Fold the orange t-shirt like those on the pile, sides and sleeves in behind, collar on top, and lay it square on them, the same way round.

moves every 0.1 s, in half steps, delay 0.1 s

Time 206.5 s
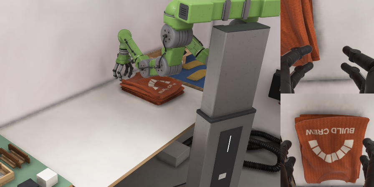C526 R559693746496600503439500421126t518426646i518574647m482574646r482426647e616661699 L487710743500600500432500426056t518536646i518464647m482465646r482536646e525668678

hold
L502496495500506500500t500506500i500494500m500494500r500506500
L503492488500512500500t500511500i500489500m500488500r500511500
L505488483500516500500t500516500i500484500m500483500r500516500
L507486479500518500500t500518500i500482500m500481500r500518500
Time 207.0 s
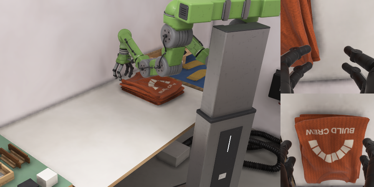C526 R559693746496600503439500421126t518426646i518574647m482574646r482426647e616661699 L488710742500600500429500429065t518540647i518460647m482460646r482540646e525667677

L509486475498522499500t500518500i500481500m500481500r500519500
L508484473498526499500t500516500i500481500m500481500r500519500
L508482473500528500500t500514501i500482500m500483500r500518500
L510482474500530500500
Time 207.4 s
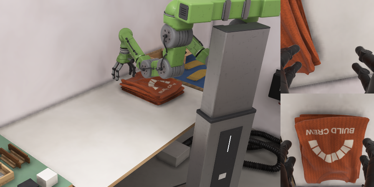C526 R560693746496600503439500421126t518426646i518574647m482574646r482426647e616661699 L489707737500600500418500442108t518562647i518438647m482437647r482562647e527666673

L510484472500530500500t500507500
L510484472498530499500t500505499i500499500
L510484474498530499500t500502499
L511486476500530500500
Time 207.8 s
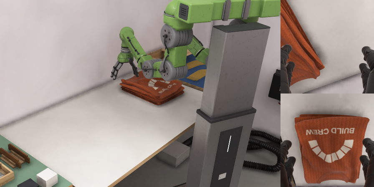C526 R560693746496600503439500421126t518426646i518574647m482574646r482426647e616661699 L491703731500600500407500462126t518573647i518426647m482426647r482574647e529665669

L512488479500530500500
L512488479498530499500
L512488479499530502500
L511488481501530503500
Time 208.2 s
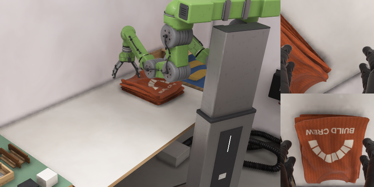C526 R560693746496600503439500421126t518426646i518574647m482574646r482426647e616661699 L493701726500600500401500485126t518573647i518426647m482426647r482574647e532662664

L513490482499530502500
L513490482499530502500
L513490482501530503500
L513490482501530503500
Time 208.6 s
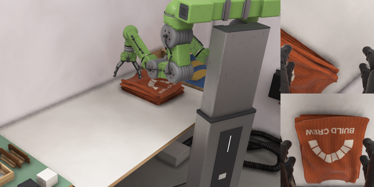C526 R560693746496600503439500421126t518426646i518574647m482574646r482426647e616661699 L495698722498600500400498508126t518573647i518426647m482426647r482574647e535661660

L512490483501530503500
L512492483501528503500
Re499502502 L510492483499528502500e513486482
L509492484499530502500e508494486
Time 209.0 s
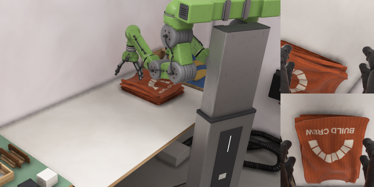C526 R560693746496600503439500421126t518426646i518574647m482574646r482426647e616661699 L497697719497600502405496530126t518573647i518426647m482426647r482574647e537660655

L510494487501530503500
L510496487501528503500
L508494488501524503500
L508498488499520502500
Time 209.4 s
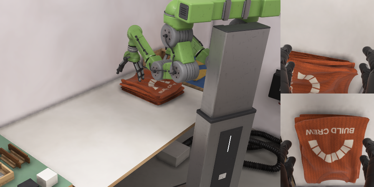C526 R559693746496600503439500421126t518426646i518574647m482574646r482426647e616661699 L499695716495600503414494551126t518573647i518426647m482426647r482574647e540659652

L506498492499516502500e502504495
L505498493500512500500e502508496
Le501504498
hold
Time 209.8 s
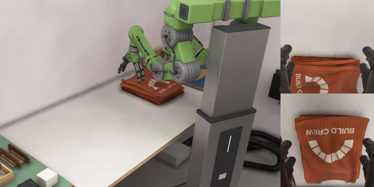C526 R560693746496600503439500421126t518426646i518574647m482574646r482426647e616661699 L500695714495600504421493561126t518573647i518426647m482426647r482574647e541660650

hold
R503494499 L501494498
R503484499e500478500 L501482498e499488502
R501468498e500464500 L503468499e499472502
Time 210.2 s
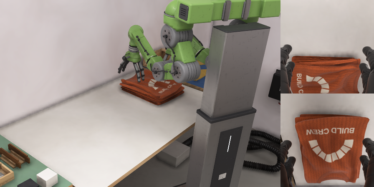C526 R560692746496600503439500421126t518426646i518574647m482574646r482426647e616661699 L500694714495600504421494562126t518573647i518426647m482426647r482574647e541659650

R502454496e499454502 L503454499e499458502
R503448497e499452502 L501448498e499454502
R503450499e499452502 L501448498e499452502
R501456498e499454502 L503454499e500456500
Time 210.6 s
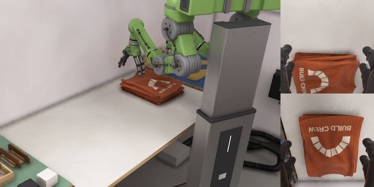C526 R560682746496600503439500421126t518426646i518574647m482574646r482426647e616651699 L500684714495600504421494562126t518573647i518426647m482426647r482574647e541651650

R501458498e499456502 L503456499e500458500
R503458499e499458502 L501458498e500458500
R503462499e499462502 L501462498e500462500
R501472498e500472500 L503474499e503470499
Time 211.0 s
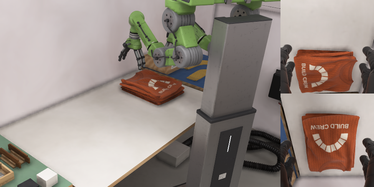C526 R560673746496600503439500421126t518426646i518574647m482574646r482426647e616642699 L500675714495600504421494562126t518573647i518426647m482426647r482574647e541641650

Re500486500 L503488499e503486499
hold
Re500500500 Le500500500
R503498499
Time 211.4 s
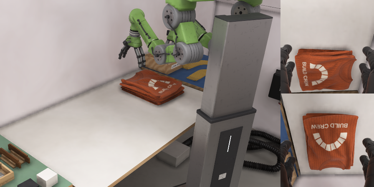C526 R559671746496600503439500421126t518426646i518574647m482574646r482426647e616638699 L500673714495600504421494561126t518573647i518426647m482426647r482574647e541638650

hold
hold
hold
hold
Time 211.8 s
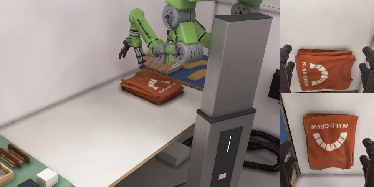C526 R560671746496600503439500421126t518426646i518574647m482574646r482426647e616638699 L500673714495600504421494561126t518573647i518426647m482426647r482574647e541637650

hold
hold
hold
